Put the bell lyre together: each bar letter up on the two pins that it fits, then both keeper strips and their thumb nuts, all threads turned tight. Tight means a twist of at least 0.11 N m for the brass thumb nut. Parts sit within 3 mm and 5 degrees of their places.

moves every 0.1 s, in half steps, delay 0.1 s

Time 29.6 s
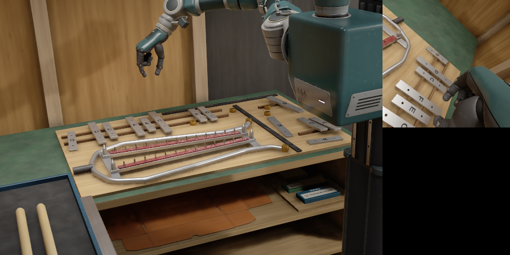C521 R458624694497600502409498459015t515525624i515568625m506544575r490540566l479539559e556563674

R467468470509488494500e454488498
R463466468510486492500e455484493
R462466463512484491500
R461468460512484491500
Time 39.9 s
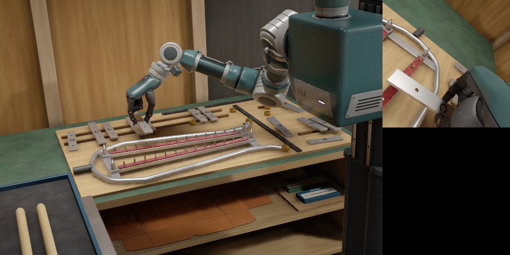C521 R452652656494600497406494466010t515529624i515564625m507545563r490542556l478542551e553630656

R469496390
R469498390
R470498392
R472502401
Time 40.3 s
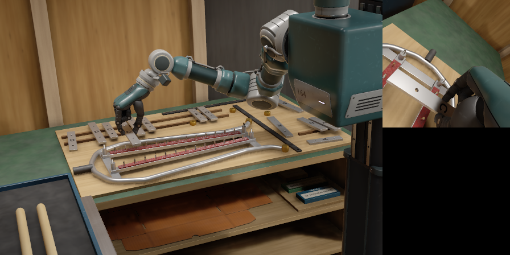C521 R445652633495600498406494466010t515530624i515564625m507545563r490542556l478542551e547631654

R475508414
R484518441
R492524467t500513497r499501500
R500518488
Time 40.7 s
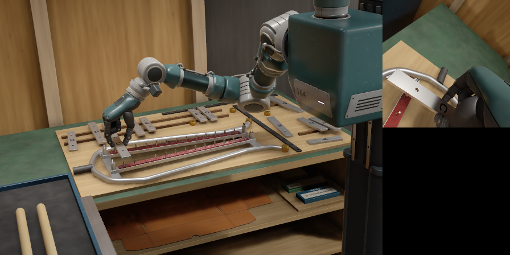C521 R440654619495600498406494466010t515530624i515564625m507545563r490542556l478542551e539632652

hold
hold
hold
hold
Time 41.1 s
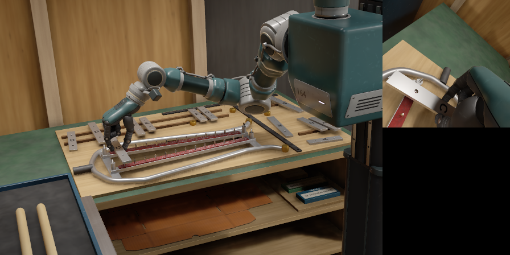C521 R440656618494600497406494466010t515529624i515564625m507545563r489543556l478542551e540633651

hold
hold
R503500499
hold
hold
R503498499
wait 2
R503502499501502498500
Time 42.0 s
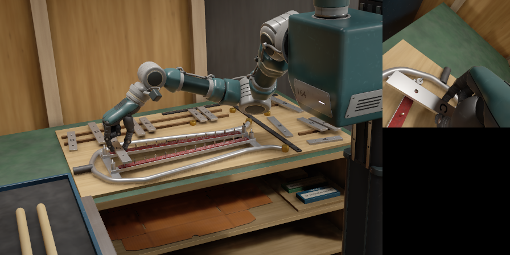C521 R440656618494600497406494466010t515529624i515564625m507545563r489543556l478542551e540633651

R503506499
R503510499502502497500t502513496
R504510498
R504508498
